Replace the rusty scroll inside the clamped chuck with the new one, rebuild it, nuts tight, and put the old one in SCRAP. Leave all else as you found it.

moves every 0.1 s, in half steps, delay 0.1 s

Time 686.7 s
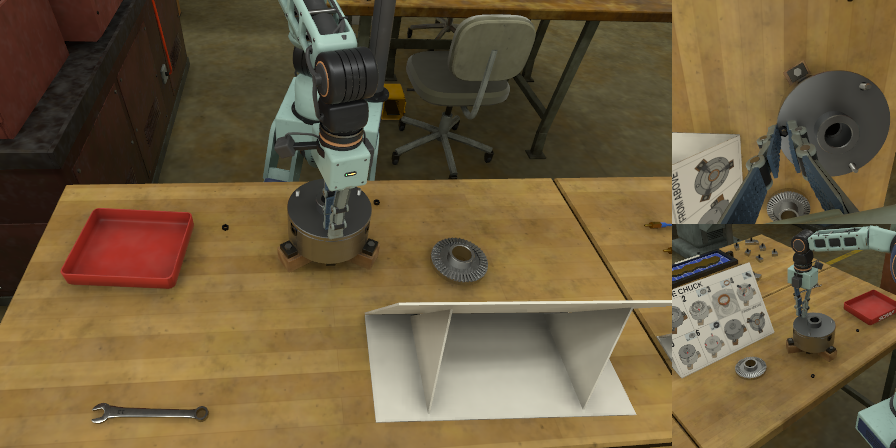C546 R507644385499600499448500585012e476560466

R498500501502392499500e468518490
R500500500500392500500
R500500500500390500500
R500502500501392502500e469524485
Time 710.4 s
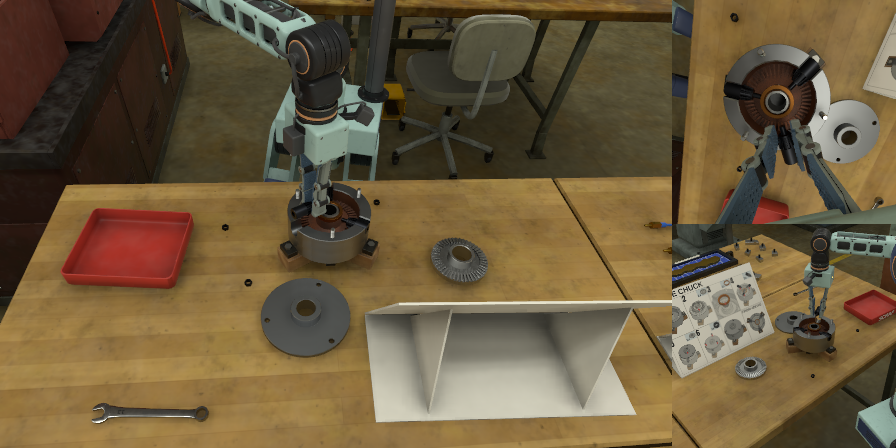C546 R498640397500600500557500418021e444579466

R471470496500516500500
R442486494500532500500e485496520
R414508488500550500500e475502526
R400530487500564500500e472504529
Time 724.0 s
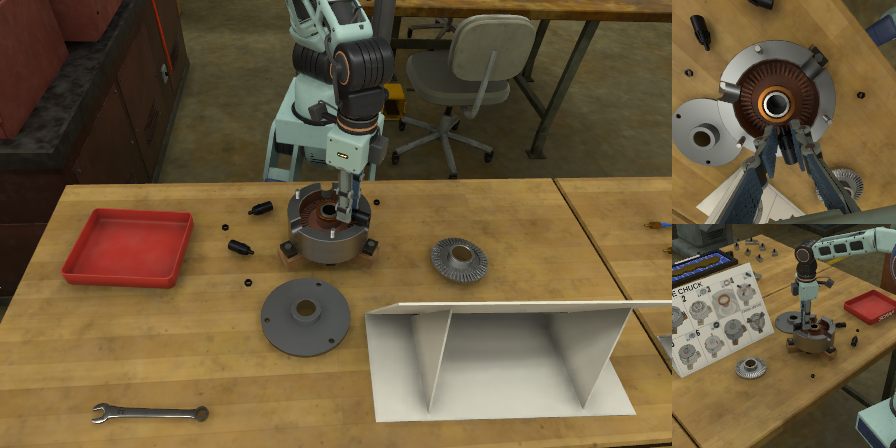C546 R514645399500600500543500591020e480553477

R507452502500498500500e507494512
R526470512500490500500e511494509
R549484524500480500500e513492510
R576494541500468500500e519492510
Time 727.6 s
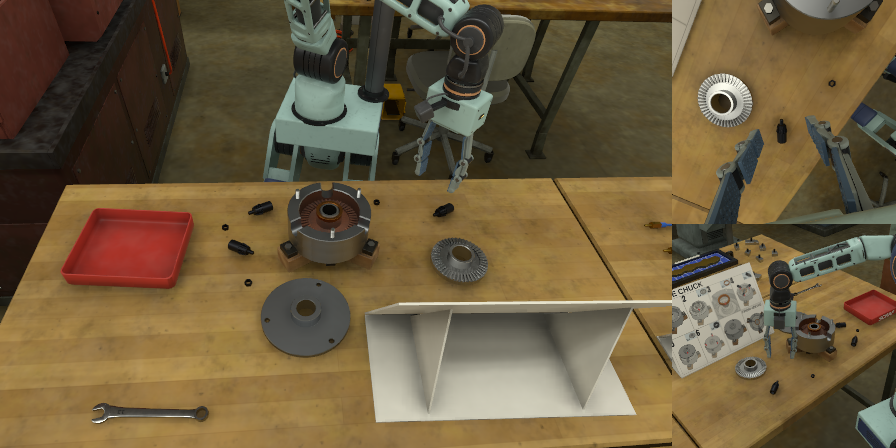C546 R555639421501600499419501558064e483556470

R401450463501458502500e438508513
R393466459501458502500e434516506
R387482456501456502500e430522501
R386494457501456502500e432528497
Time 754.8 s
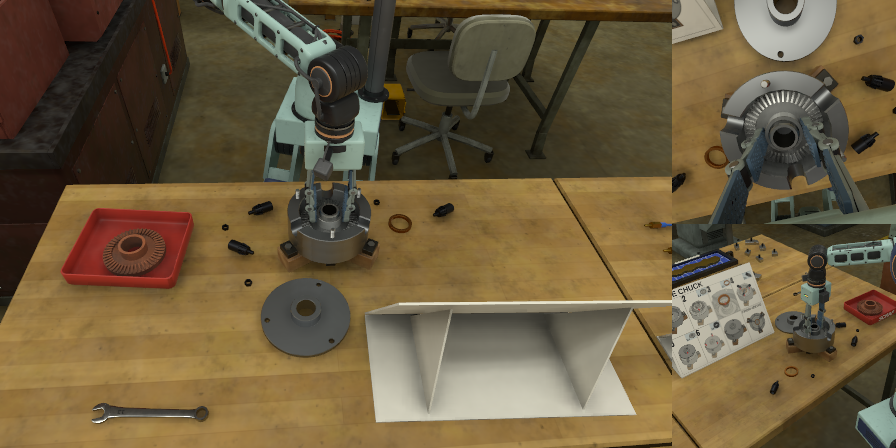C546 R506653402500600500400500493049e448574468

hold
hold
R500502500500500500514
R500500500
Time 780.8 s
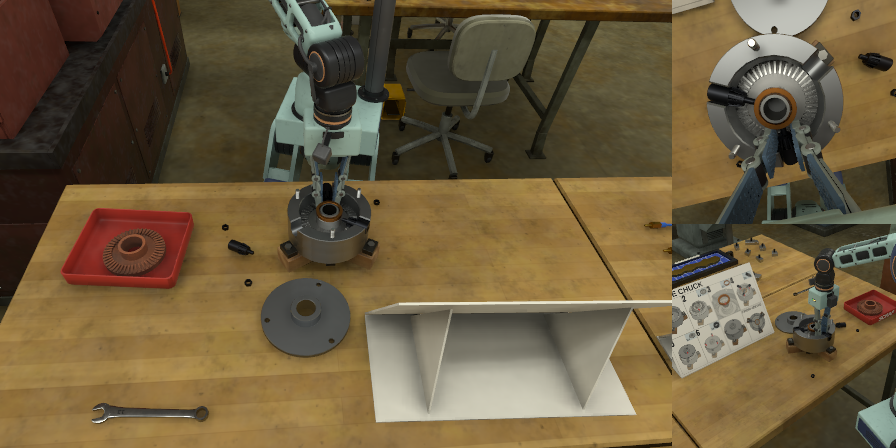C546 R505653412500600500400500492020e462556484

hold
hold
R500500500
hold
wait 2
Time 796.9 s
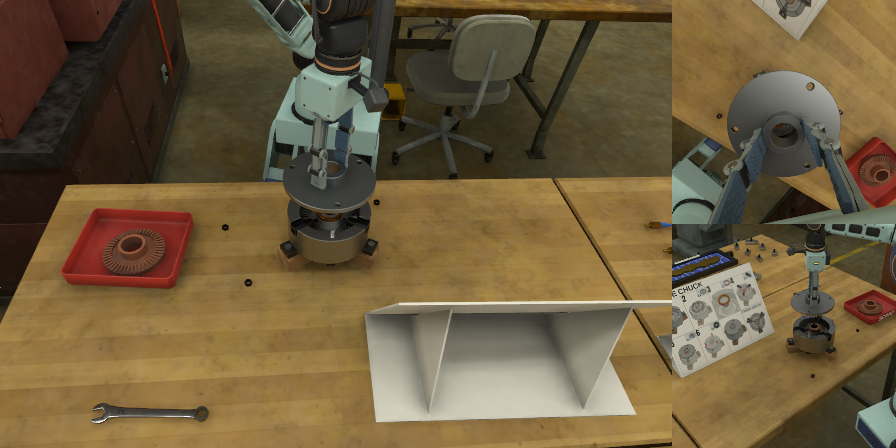C546 R505623399499600499443499418051e458564472

R503536513502510499500
R502528509
R501522504500504500500
R498514501
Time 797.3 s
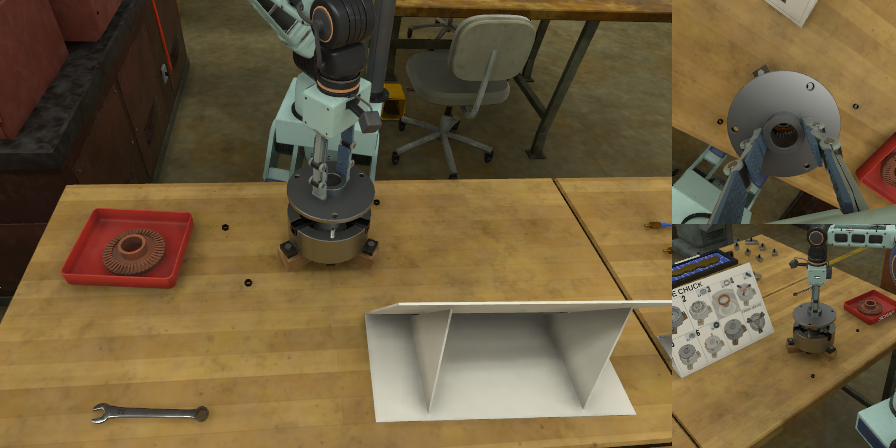C546 R506634402500600500437500422051e456564475

R498508501
hold
R500492503
hold
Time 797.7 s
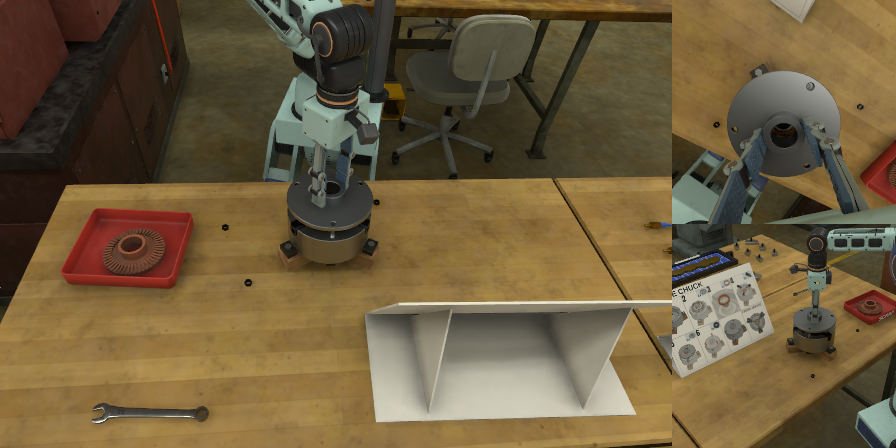C546 R506638402500600500436500423051e455564474

hold
hold
hold
R500488503
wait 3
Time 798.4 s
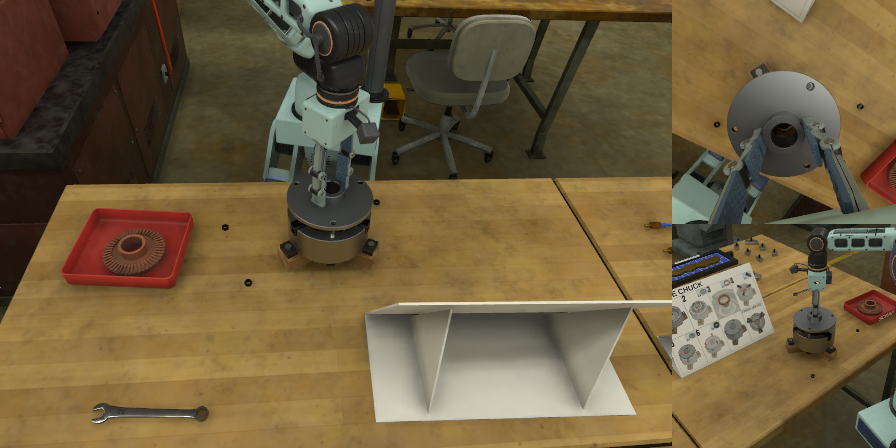C546 R506638402500600500436500423051e455564474

hold
R500492503
R500494503500502500500
R501498502
R501500502
R501500502
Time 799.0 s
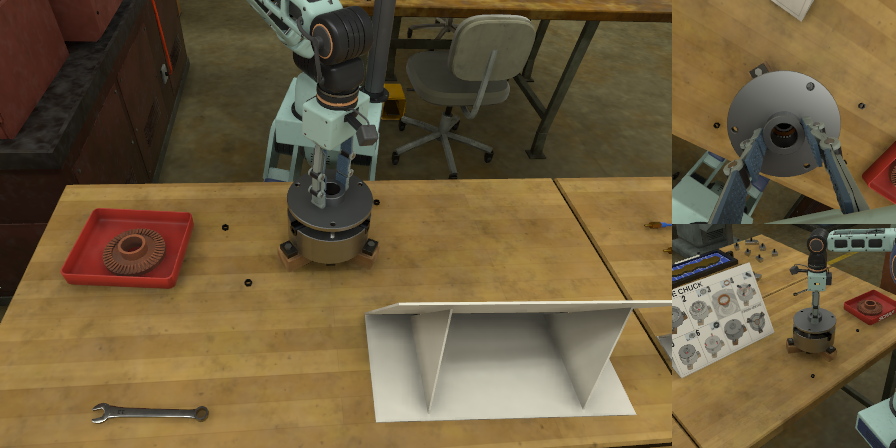C546 R506639402500600500435500424051e455564474

R498500501
R498500501
R498500501
R500500503
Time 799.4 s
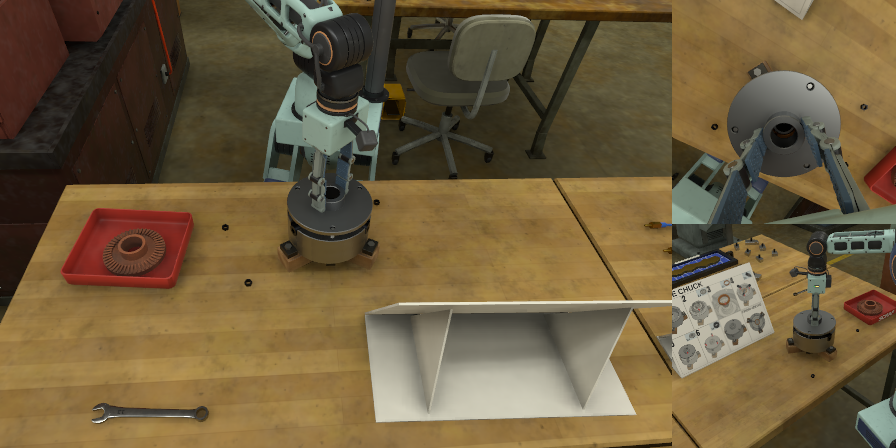C546 R506641402500600500435500424051e455565474

R501500502
R501500502
R501500502
R500500503
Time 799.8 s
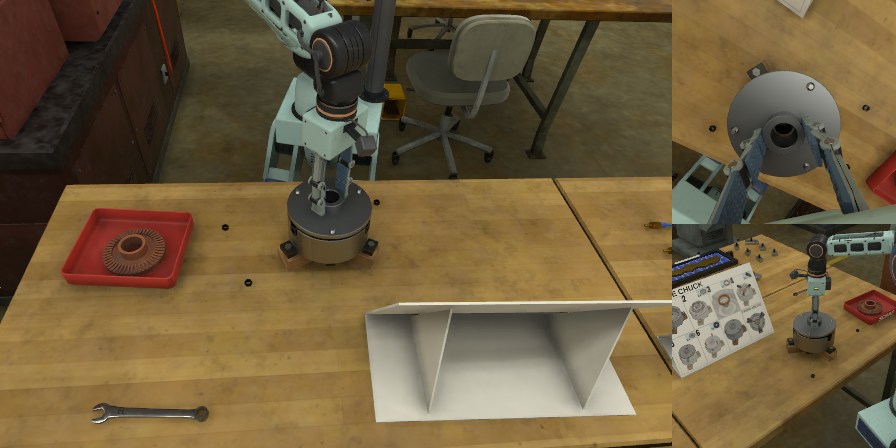C546 R506643402500600500435500424051e455565474

R500500503
Re492506496
hold
hold
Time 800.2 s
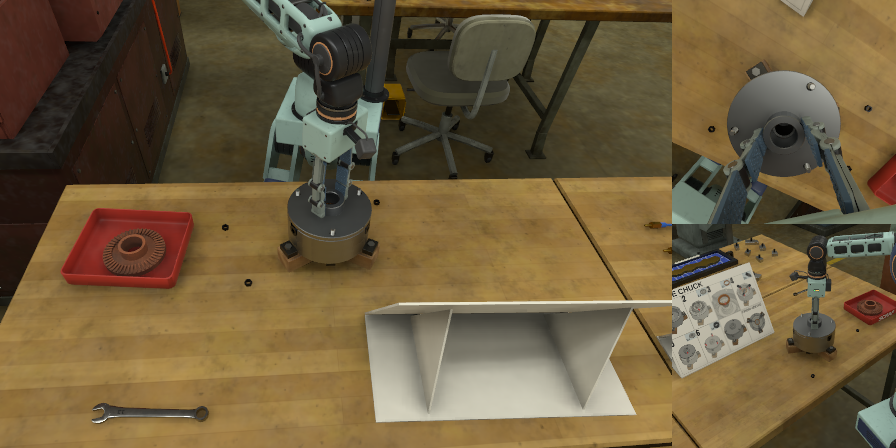C546 R506644402500600500435500424051e454566473

hold
R500500500500500500520
hold
hold
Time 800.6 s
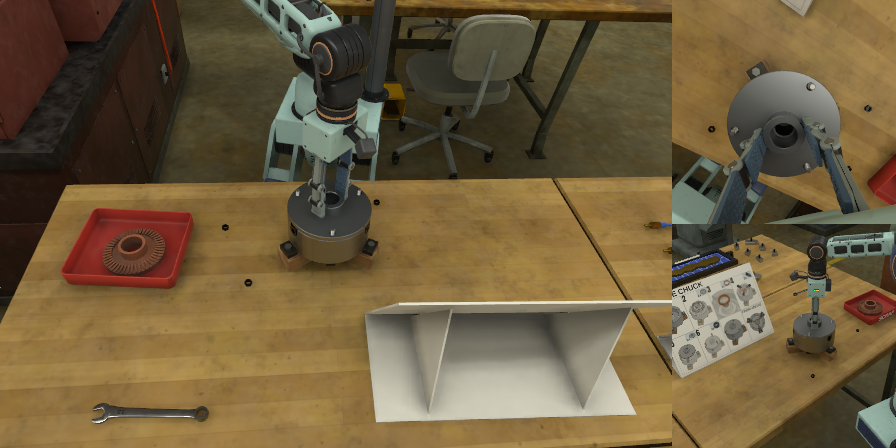C546 R506644402500600500435500424055e454566473

R498500501
hold
hold
hold
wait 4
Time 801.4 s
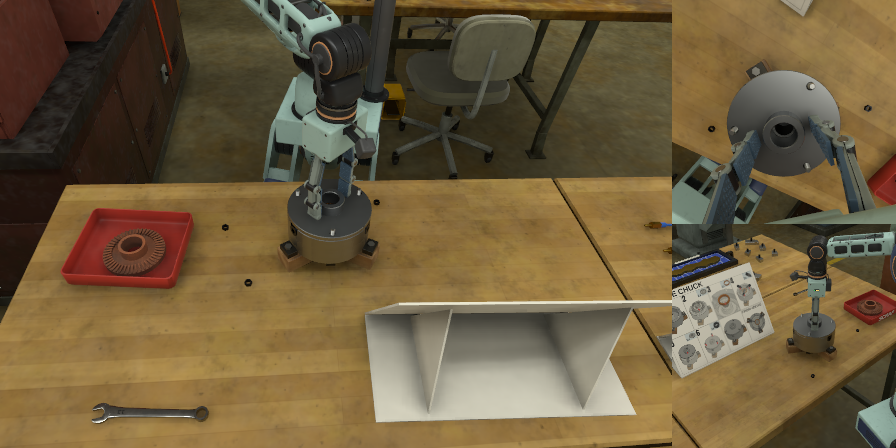C546 R506644403500600500435500424072e454566473

hold
R502478499
R499454498500498500460
R491442492500494500460
R477446482500488500460
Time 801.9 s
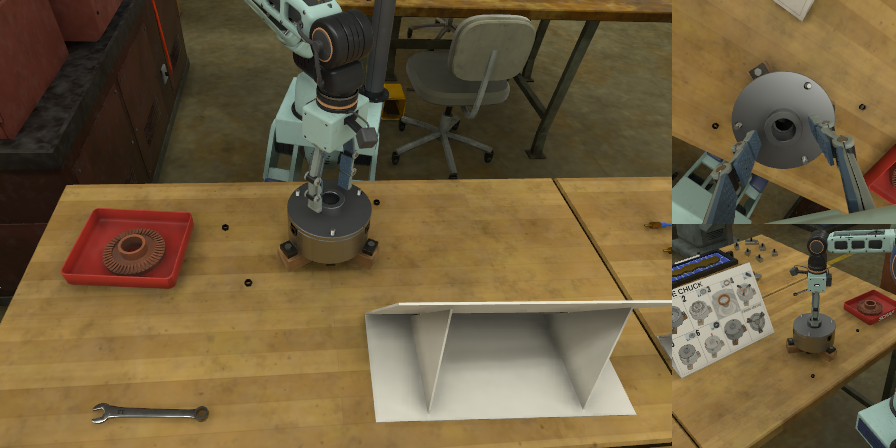C546 R505636402500600500437500422063e455565474

R452462465500476500461
R427480447500466500500
R411500434500460500500
R409518433500458500500e470554458
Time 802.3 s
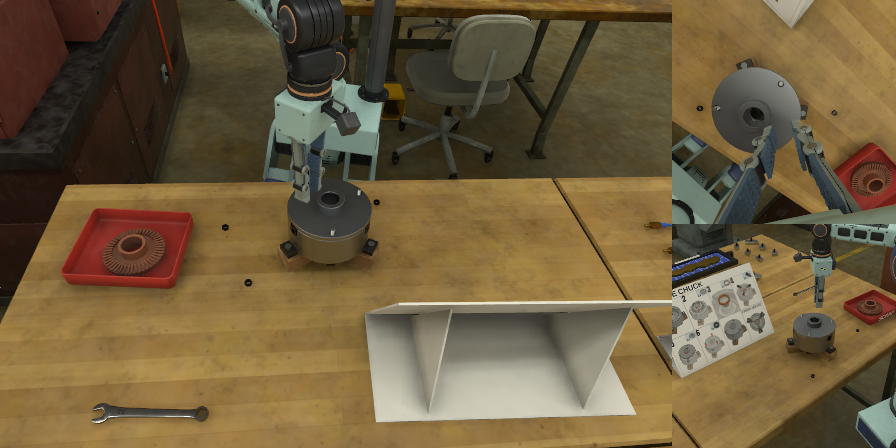C546 R493631393500600500453500412024e452568472

R413542437501458502500e470560458
R420564442500458503500e472560463
R437584453498458501500e471558472
R454598463498458501500e469558479
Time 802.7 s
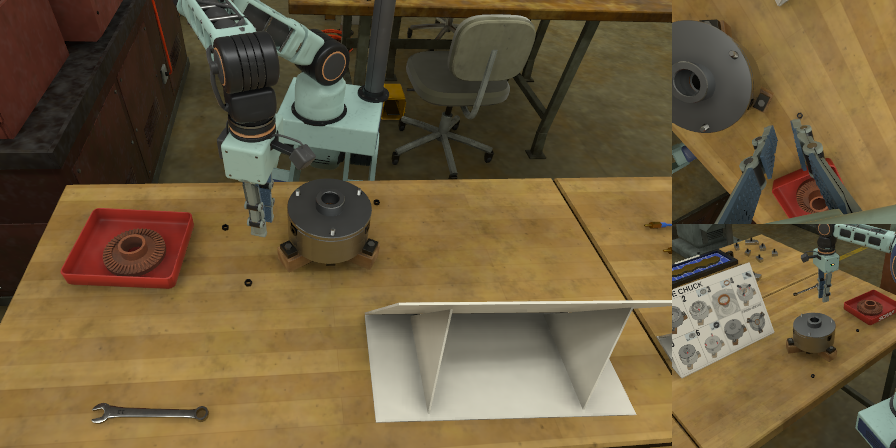C546 R475641380500600501483501402024e446580463

R468606475498460501500e470554483
R483604486498462501500e473550489
R492582494498474501500e479538497
R496554498498488501500e486524499
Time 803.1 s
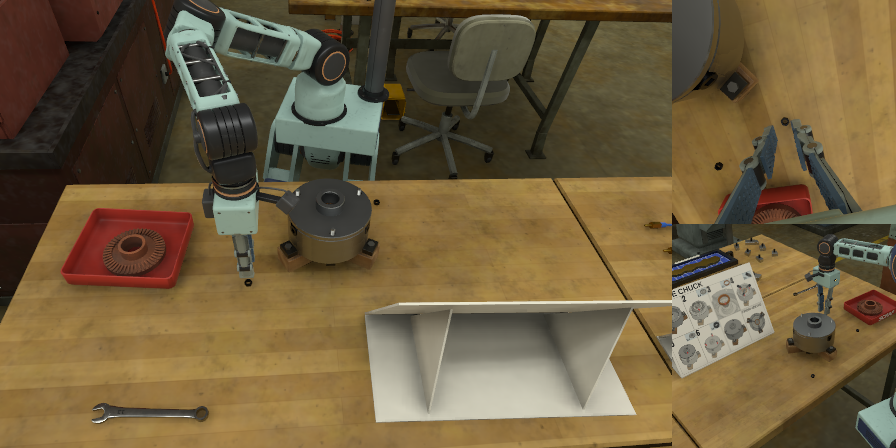C546 R469663376500600501511501401024e440593458

R500526500498496501500
hold
R500500500
hold
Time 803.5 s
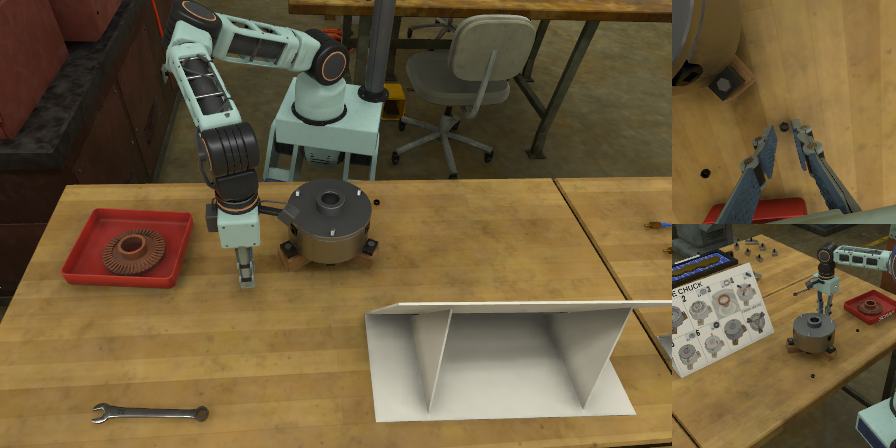C546 R469668376500600500515500401024e438596458

R500500500
R500508500499498498500
R500518500
R499522498
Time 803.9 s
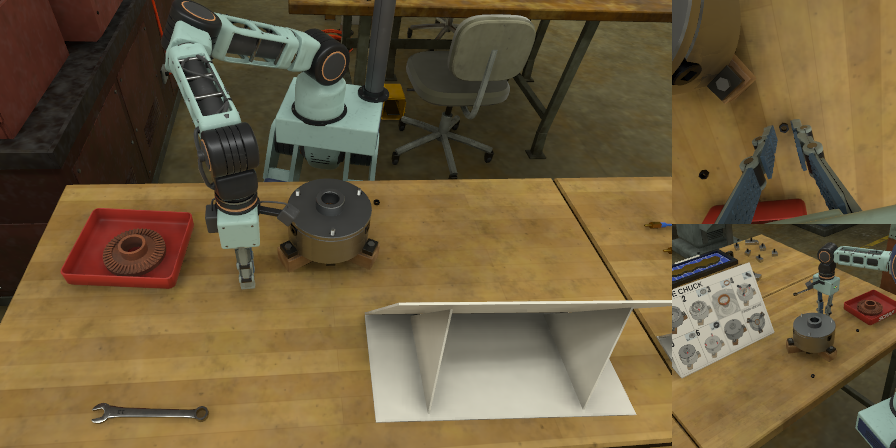C546 R469670376500600500515500401024e438597458

R502518499
R500510500
hold
hold
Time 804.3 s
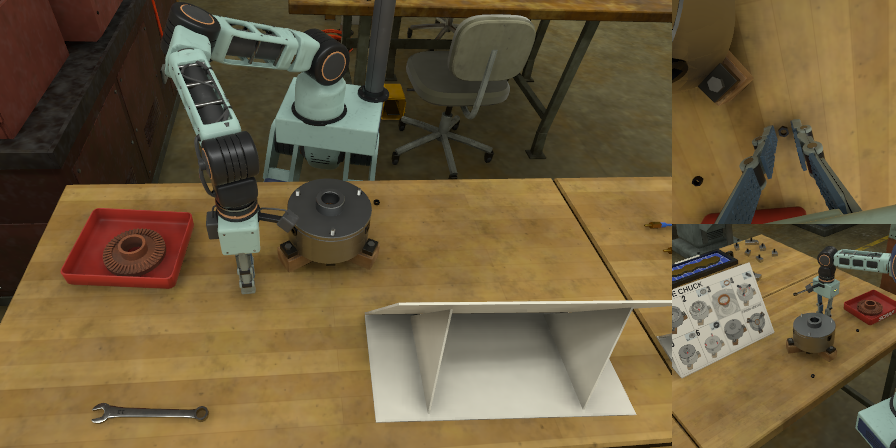C546 R469672375500600500515500401024e437597458

R500500500500500500476
hold
hold
hold
hold
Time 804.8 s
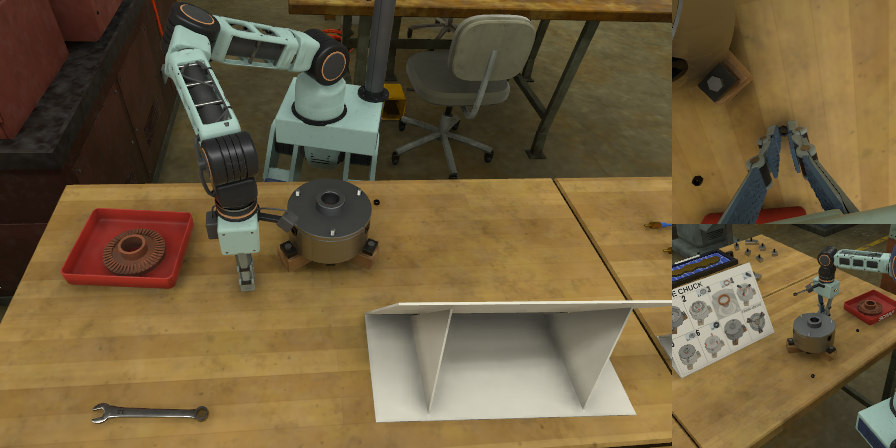C546 R469672375500600500515500401012e437597458

hold
hold
hold
R501476502500494500500
R504446502500488500500
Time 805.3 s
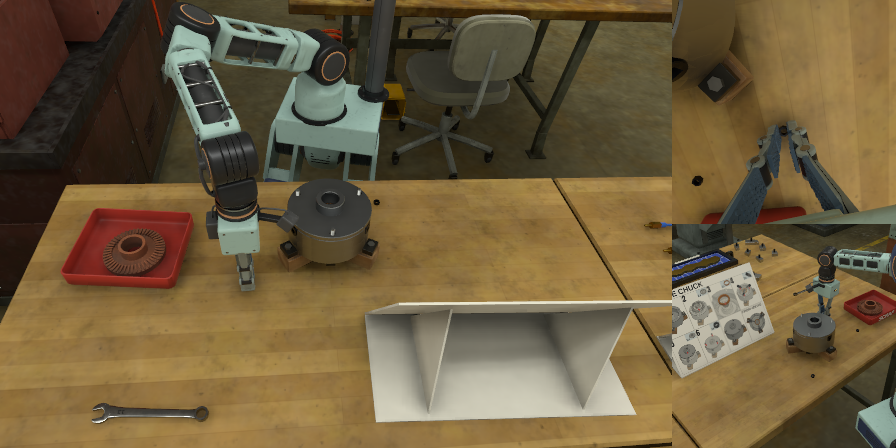C546 R469672376500600500516500401012e438597458

R510414502500474500500e516474500
R522394505501460502500e523470499
R543392511501454502500e530464496
R565400516500454500500e536462493
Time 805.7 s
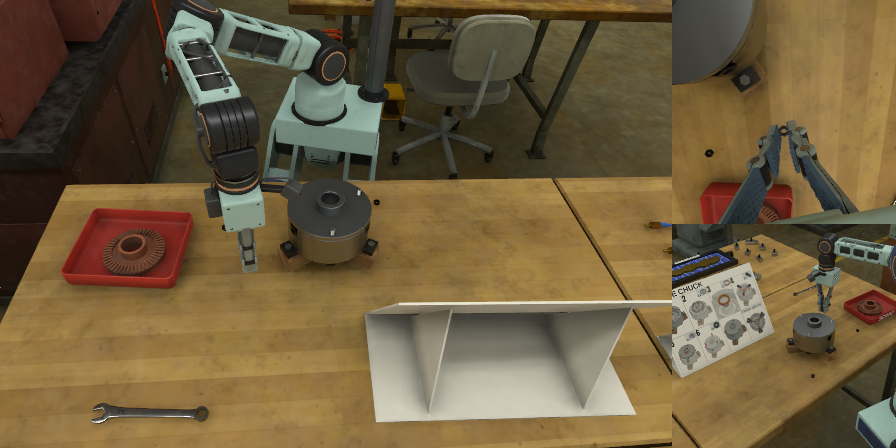C546 R473652376500600499538499407012e442590458

R586424522500454500500e538468489
R603448526503452500500e538480483
R611472530503452500500e537486479
R607494528500458500500e532494479
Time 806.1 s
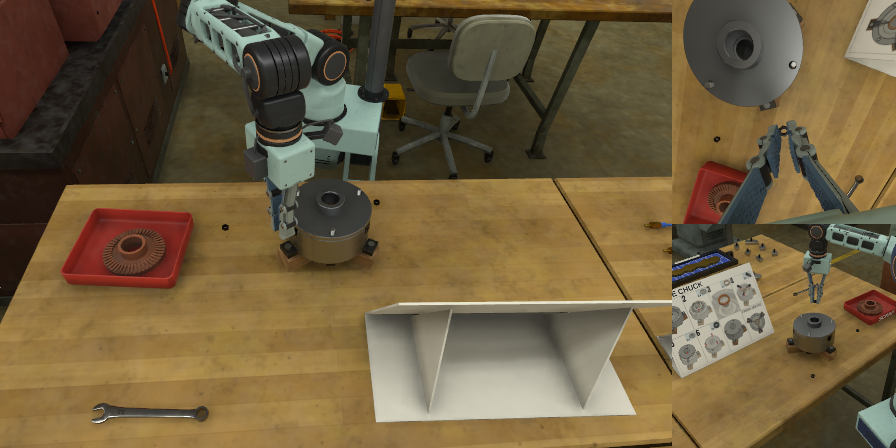C546 R492638381500600500568500427012e450584455

R578512521499472498500
R546522511500484497500
R519516505
R506506500
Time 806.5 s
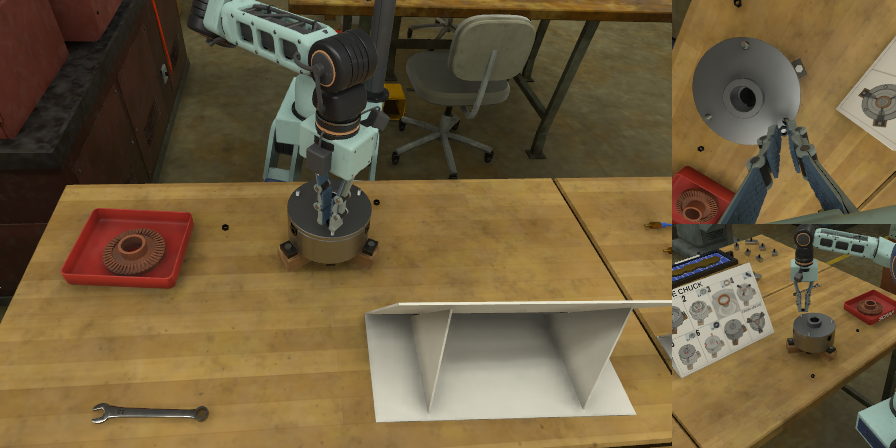C546 R507640385500600499580500440012e453585453

R500500500500500500500
hold
hold
R500502500
R500504500
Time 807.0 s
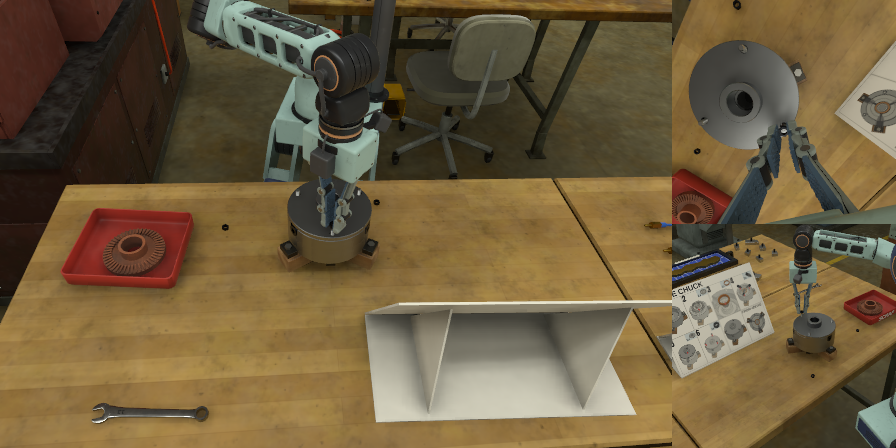C546 R507640385500600500581500441012e453585453

R500508500
R500510500
R499510498
R499510498
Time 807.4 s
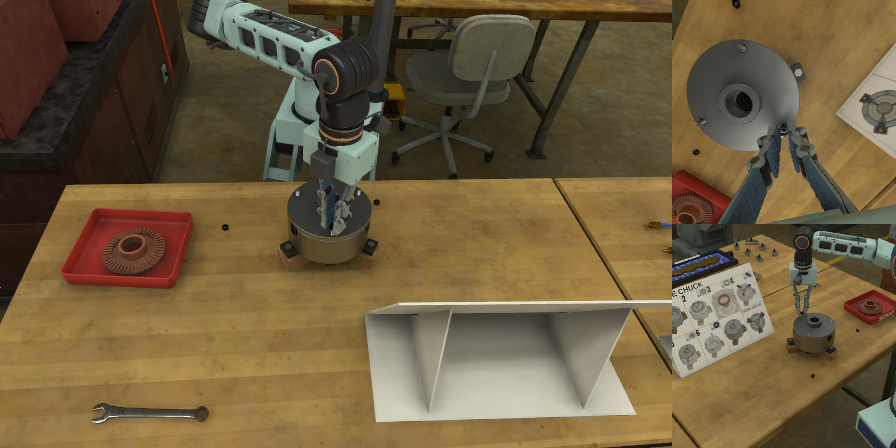C546 R507642385500600500581500441012e453585453

R500510500
R500508500
R500504500
hold
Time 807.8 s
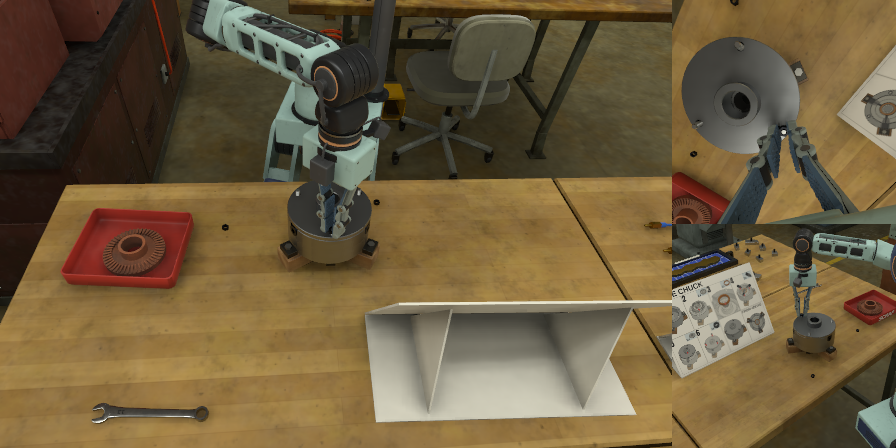C546 R507644385500600500581500441012e452586453

hold
R500502500500544500500
R500502500500590500500e511478509
R500502500500606500500
